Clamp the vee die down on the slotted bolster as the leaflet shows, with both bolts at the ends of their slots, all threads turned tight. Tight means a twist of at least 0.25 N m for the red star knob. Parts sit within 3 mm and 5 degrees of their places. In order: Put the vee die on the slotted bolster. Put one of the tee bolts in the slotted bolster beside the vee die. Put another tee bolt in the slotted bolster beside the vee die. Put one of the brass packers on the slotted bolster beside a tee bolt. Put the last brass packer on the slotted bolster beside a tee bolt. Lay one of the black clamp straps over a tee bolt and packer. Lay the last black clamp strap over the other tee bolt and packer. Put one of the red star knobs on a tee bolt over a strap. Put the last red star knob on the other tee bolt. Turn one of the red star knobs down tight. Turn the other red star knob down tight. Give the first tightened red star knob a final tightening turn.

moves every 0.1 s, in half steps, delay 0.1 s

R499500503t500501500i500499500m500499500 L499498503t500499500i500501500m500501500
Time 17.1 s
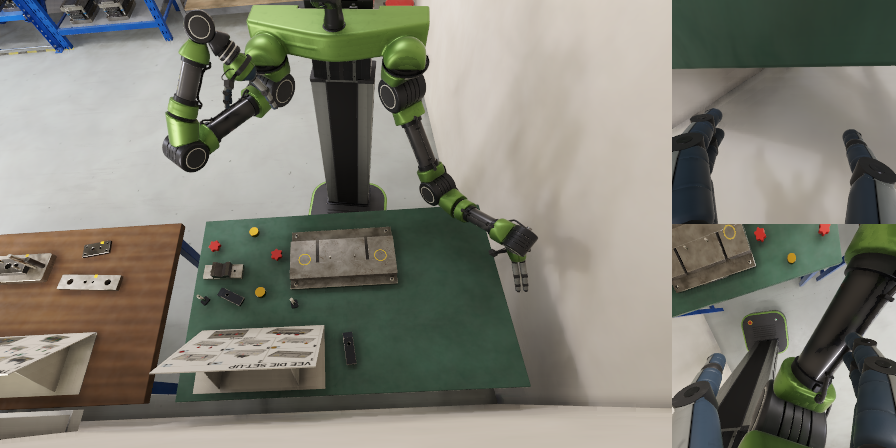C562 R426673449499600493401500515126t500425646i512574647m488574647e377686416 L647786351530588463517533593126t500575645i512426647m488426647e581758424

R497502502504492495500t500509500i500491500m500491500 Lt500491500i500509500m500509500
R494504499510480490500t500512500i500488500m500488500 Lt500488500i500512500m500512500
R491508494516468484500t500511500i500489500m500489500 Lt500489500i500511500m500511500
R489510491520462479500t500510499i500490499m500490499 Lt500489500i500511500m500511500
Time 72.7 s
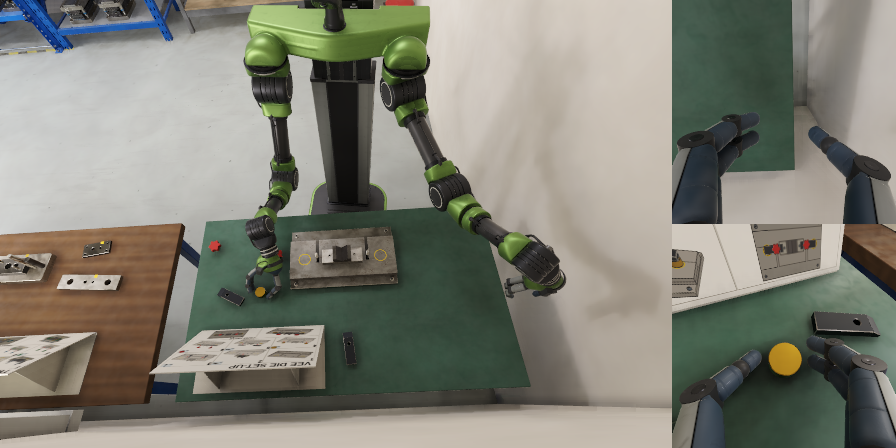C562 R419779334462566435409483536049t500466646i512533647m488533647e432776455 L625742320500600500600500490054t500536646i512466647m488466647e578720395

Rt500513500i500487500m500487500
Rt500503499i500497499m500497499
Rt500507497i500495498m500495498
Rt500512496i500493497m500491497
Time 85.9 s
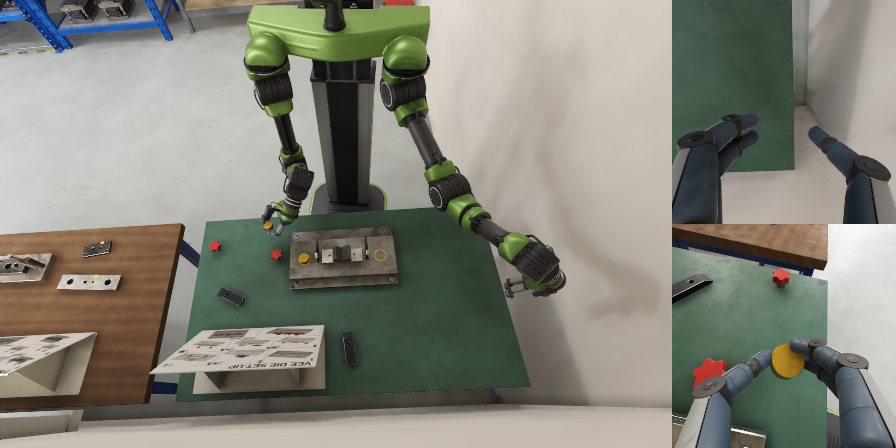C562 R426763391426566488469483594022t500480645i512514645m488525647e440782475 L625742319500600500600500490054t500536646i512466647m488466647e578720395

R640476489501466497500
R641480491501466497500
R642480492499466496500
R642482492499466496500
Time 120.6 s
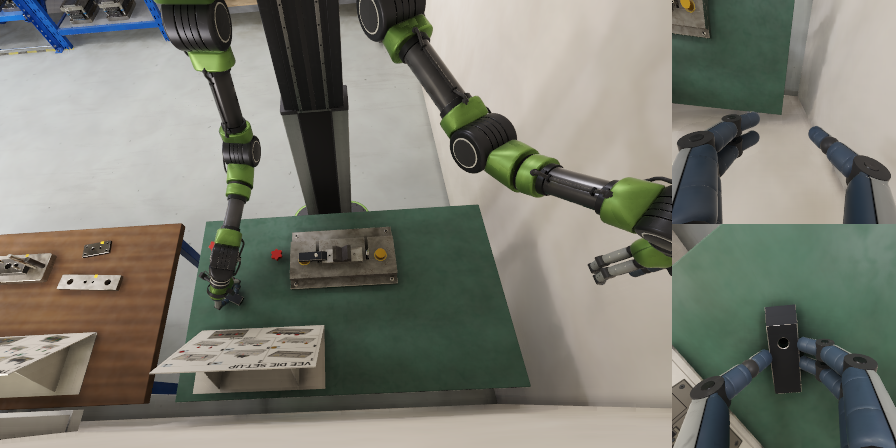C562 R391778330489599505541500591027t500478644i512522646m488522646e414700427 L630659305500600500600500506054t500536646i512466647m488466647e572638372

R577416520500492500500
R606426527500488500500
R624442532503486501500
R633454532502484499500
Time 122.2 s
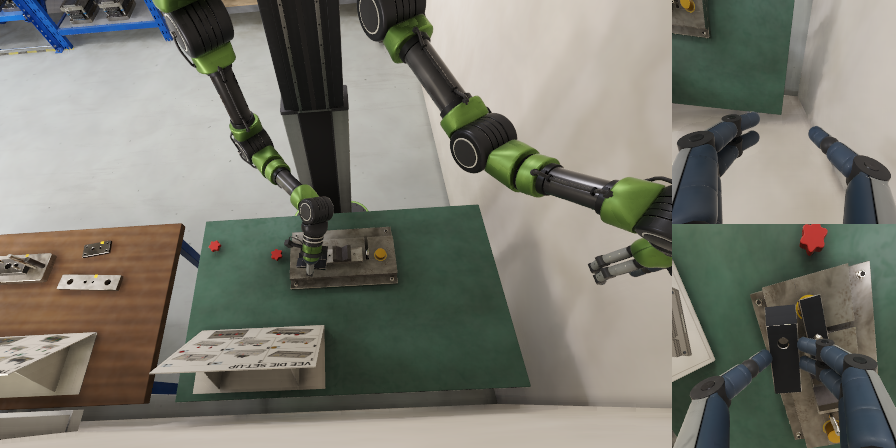C562 R470750350488599500511501599027t500479644i512522646m488522646e422700434 L630659305500600500600500506054t500536646i512466647m488466647e572638372

R639482543502484499500
R639486543500484500500
R637490545500486500500
R635496546500486500500
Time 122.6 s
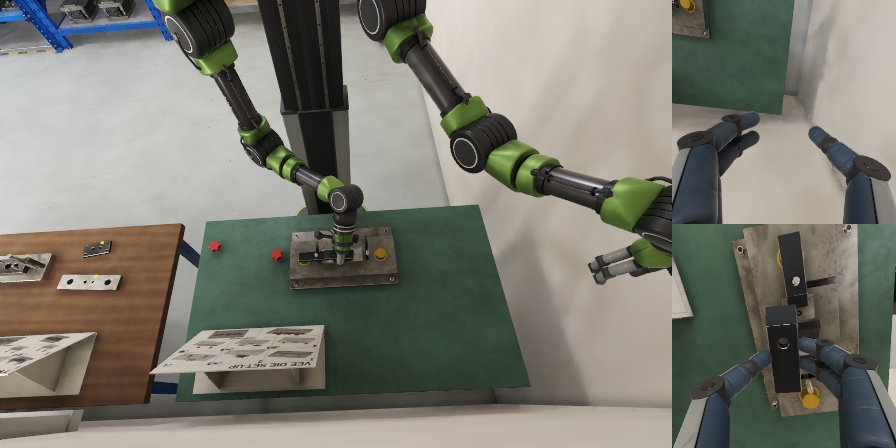C562 R493748356487599500502501600027t500479644i512522646m488522646e431699429 L630659305500600500600500506054t500536646i512466647m488466647e572638372

R627508544501486497500
R610524541501486497500
R580536532
R546544522
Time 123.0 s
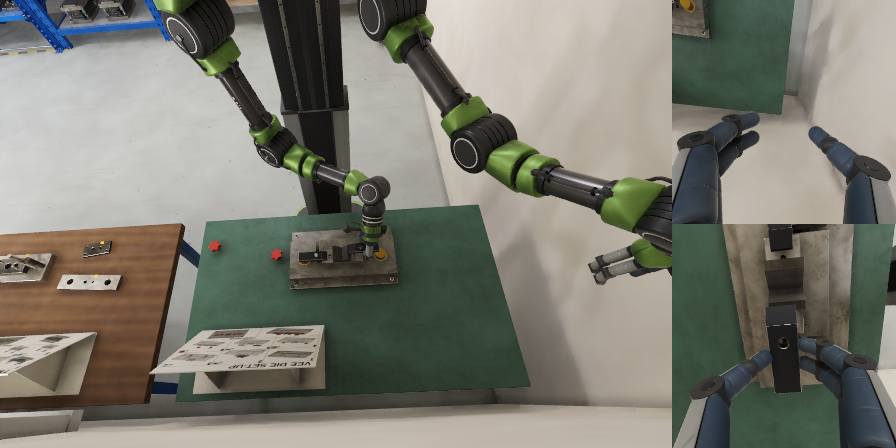C562 R513750363487599499494500600027t500479644i512522646m488522646e443695426 L630659305500600500600500506054t500536646i512466647m488466647e572638372

R520538511
R503524505
hold
hold
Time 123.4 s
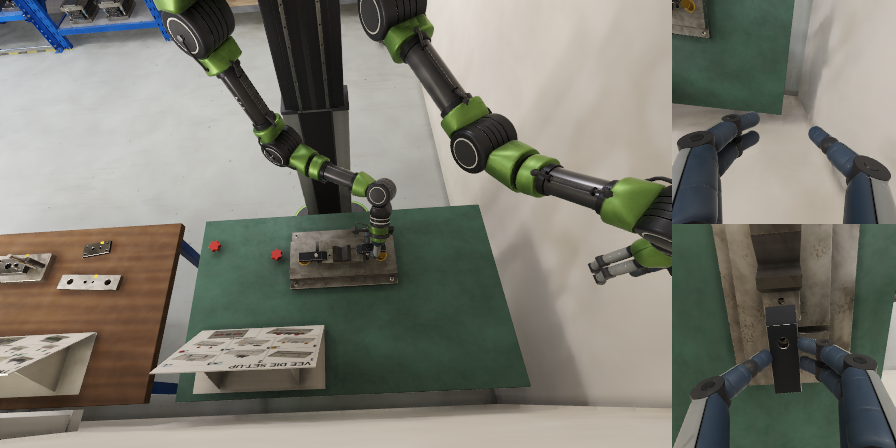C562 R518756365488599499493500600027t500479644i512522646m488522646e447694425 L630659305500600500600500506054t500536646i512466647m488466647e571638372

hold
hold
hold
hold
hold
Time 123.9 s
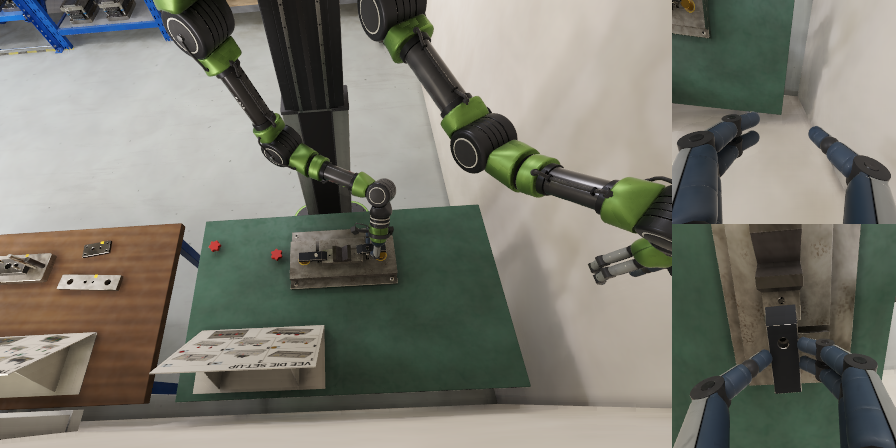C562 R518756365488599499493500600027t500479644i512522646m488522646e447694425 L630659305500600500600500506054t500536646i512466647m488466647e572638372

hold
R498498501
R498500501
R500504500
R500508500
R498510501
R498510501
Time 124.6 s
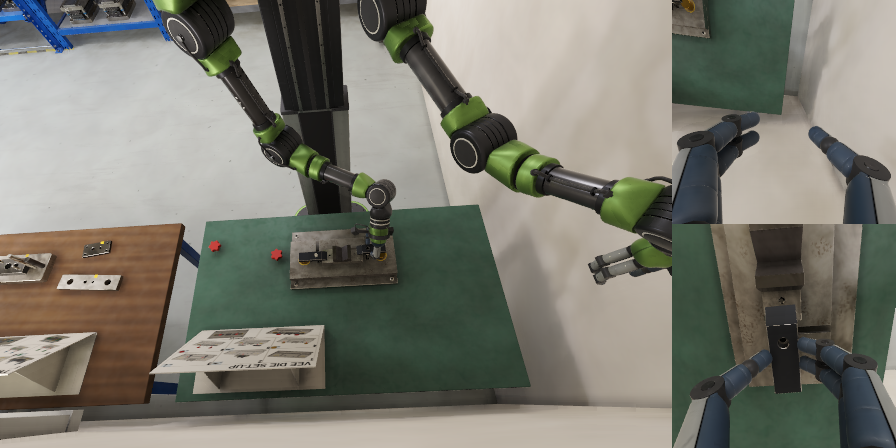C562 R518758364488599499493500600027t500479644i512522646m488522646e448693425 L630659305500600500600500506054t500536646i512466647m488466647e571638372

R497512502
R498512501
R498512501
R498510501
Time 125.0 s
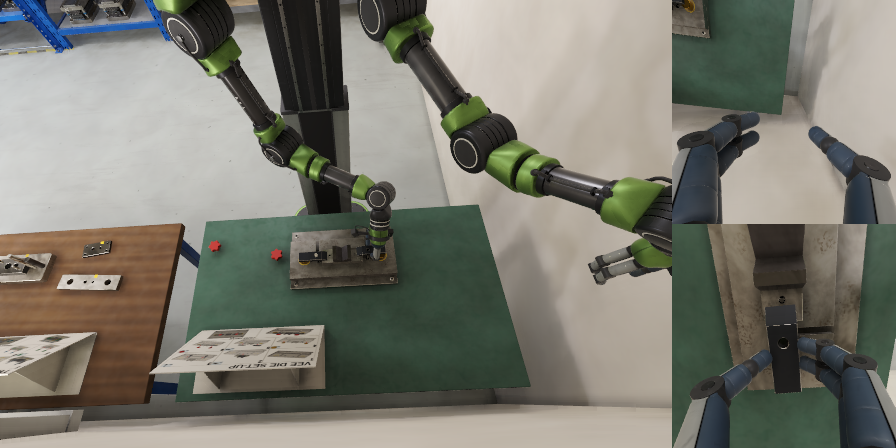C562 R518760364488599499493500600027t500479644i512522646m488522646e448693425 L630659305500600500600500506054t500536646i512466647m488466647e571638372

R497512502
R497510502
R497512502
R497512502
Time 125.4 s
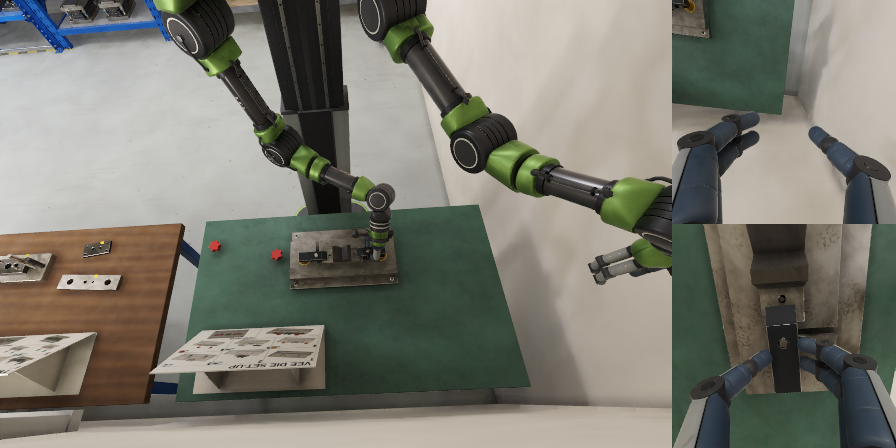C562 R518762364488599499493500600027t500479644i512522646m488522646e448693425 L630659305500600500600500506054t500536646i512466647m488466647e571638372

R498512504
R499510503
R499508503
hold
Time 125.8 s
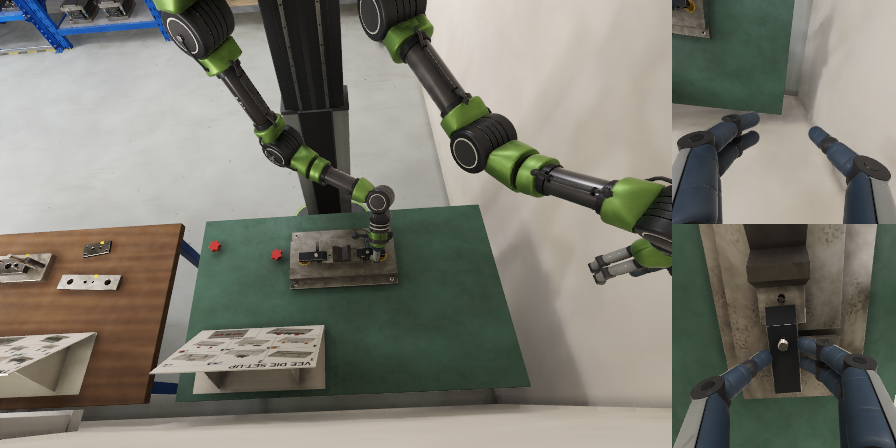C562 R518765364488599499493500600027t500479644i512522646m488522646e449693424 L630659305500600500600500506054t500536646i512466647m488466647e571638372

hold
R497496502
hold
hold
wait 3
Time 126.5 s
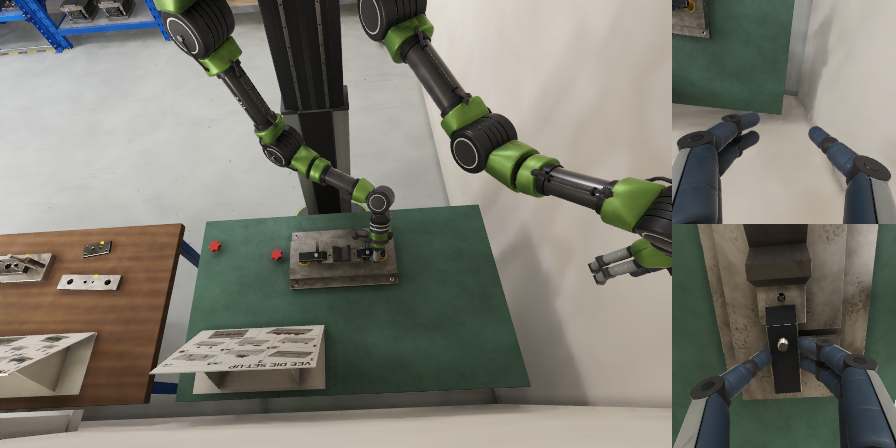C562 R518765364488599499493500600027t500478644i512522646m488522646e449693424 L630659305500600500600500506054t500536646i512466647m488466647e572638372

R498498501t500508498i500493498m500493498
Rt500501500i500499500m500499500
Rt500499500i500501500m500501500
Rt500498500i500503500m500503500
Rt500497500i500504500m500503500
